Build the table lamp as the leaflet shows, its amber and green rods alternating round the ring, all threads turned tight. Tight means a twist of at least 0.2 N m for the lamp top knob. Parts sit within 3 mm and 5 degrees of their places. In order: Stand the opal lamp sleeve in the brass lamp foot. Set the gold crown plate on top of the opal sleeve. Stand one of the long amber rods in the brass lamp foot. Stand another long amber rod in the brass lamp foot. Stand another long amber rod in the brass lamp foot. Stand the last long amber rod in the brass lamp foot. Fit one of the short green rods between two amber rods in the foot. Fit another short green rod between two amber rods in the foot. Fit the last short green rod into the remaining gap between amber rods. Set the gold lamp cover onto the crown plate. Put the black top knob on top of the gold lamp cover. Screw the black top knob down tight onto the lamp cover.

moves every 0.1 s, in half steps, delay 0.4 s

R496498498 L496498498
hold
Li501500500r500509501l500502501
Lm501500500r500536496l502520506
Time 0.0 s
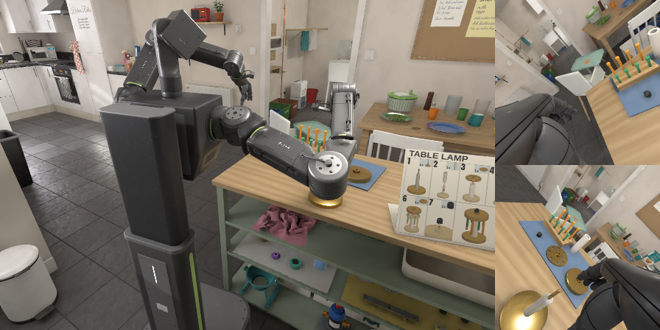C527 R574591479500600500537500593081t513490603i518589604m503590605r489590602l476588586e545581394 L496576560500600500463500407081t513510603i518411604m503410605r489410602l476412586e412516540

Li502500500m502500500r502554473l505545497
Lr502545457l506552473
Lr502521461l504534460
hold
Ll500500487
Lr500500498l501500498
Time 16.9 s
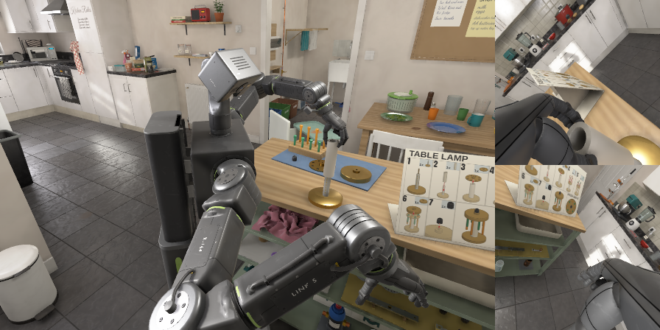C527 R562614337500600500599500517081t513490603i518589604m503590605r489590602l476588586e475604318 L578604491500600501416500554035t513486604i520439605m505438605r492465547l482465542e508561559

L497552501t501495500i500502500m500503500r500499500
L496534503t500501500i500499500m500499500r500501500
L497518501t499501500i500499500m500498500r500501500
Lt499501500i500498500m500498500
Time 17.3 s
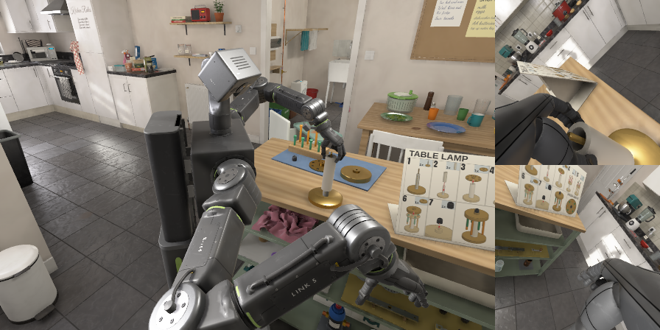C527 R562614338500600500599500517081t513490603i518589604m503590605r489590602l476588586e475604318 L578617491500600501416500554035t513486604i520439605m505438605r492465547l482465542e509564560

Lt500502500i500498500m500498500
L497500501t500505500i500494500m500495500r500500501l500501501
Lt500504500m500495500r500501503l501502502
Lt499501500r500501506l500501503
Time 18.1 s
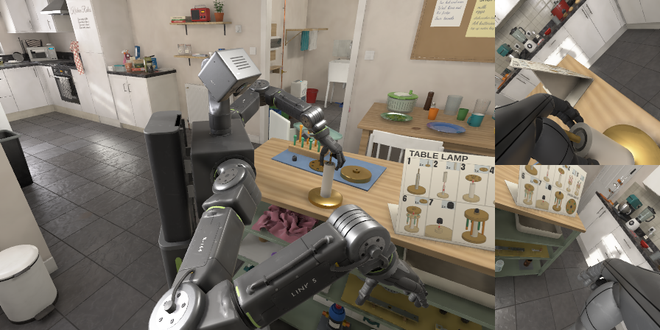C527 R562614337500600500599500517081t513490603i518589604m503590605r489590602l476588586e475604318 L578624491500600501416500554049t513492605i520431605m506431605r492466550l482466544e511568560

L497418501r500500502l500500501e487468494
L497406501e489464490
L498408508t500496500i500504500m500504500e487470494
L502424519e485480499
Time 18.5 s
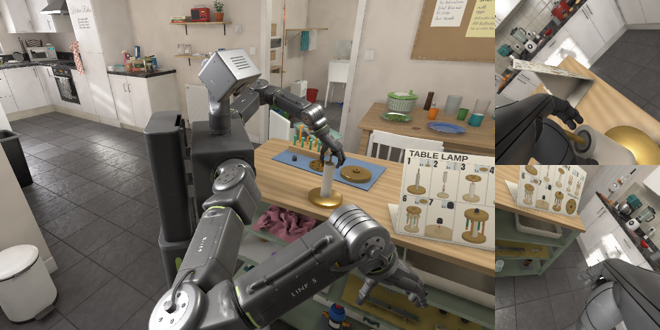C527 R562614337500600500599500517081t513490603i518589604m503590605r489590602l476588586e475604318 L578619491501600501416500554048t512491605i520431605m506431605r492466554l482467549e510566560

L507450541500498500500t500500499i499500500m500501500e480494508
L511478570500492500500t500495500i499503500m500503500e473512518
L516502596500486500500t500498500i500501500m500501500e465526527
L518522618500480500500t500494500i500504500m500503500e460536532
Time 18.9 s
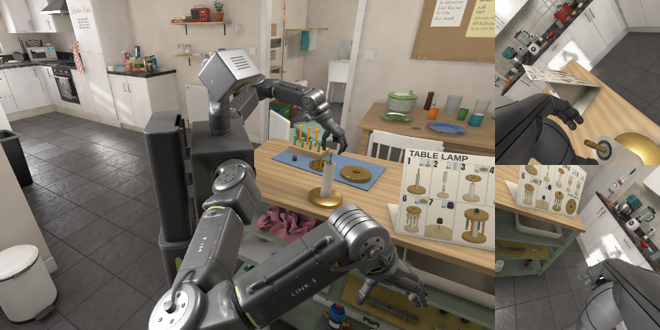C527 R562614337500600500599500517081t513490603i518589604m503590605r489590602l476588586e475604318 L578604492501600501416500554043t513489605i520434605m506433605r492466555l482467549e507561559

L520538628500474500500t500501500i501500500m499500500e461540530
L521550630500472500500t500501500i500499500e462540528
L520558628500472500500m500499500
L521564626500472500500
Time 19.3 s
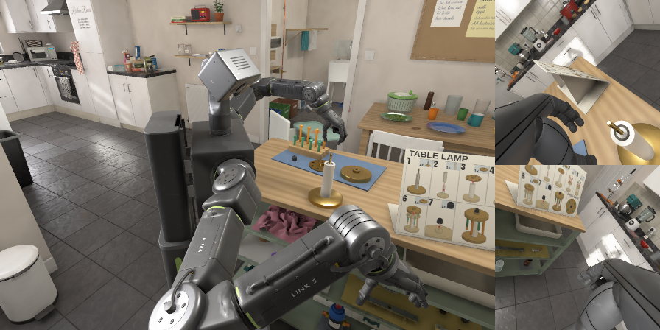C527 R562614337500600500599500517081t513490603i518589604m503590605r489590602l476588586e475604318 L581602506500600501412500548038t513486605i520435605m506435605r492466555l482467549e502564563

L521568621500472500500
L520574619500470500500
L518580615501470498500
L517586611503470499500e495526506
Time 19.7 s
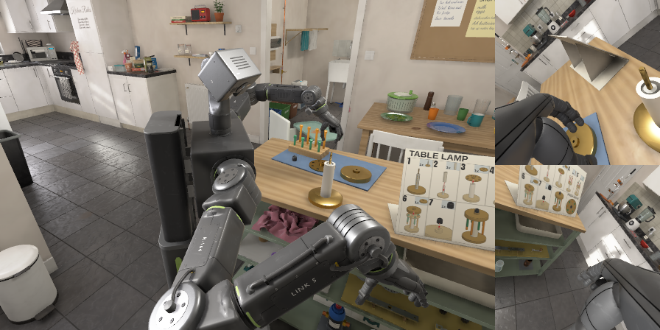C527 R562614338500600500599500517081t513490603i518589604m503590605r489590602l476588586e475604318 L585610525500600500406500535039t513486605i520435605m505435605r492466555l482467549e497570567

L516592605503472499500e503524504
L516600596500474500500e511526501
L514600580501478498500e516526499
L511596561501482498500e521524497
